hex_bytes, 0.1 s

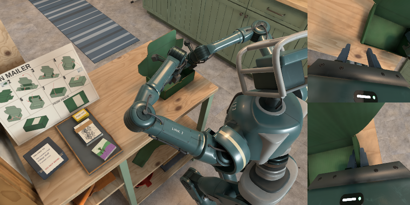R 130 877 976, -41 80 45, 74 0 67, 9. L 39 777 739, -19 96 19, 68 -1 73, 50. Base. Camera 1761, -1 77 63, 100 2 0

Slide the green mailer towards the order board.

800800800800800800EE78008008008008008008C080E8AF7FA
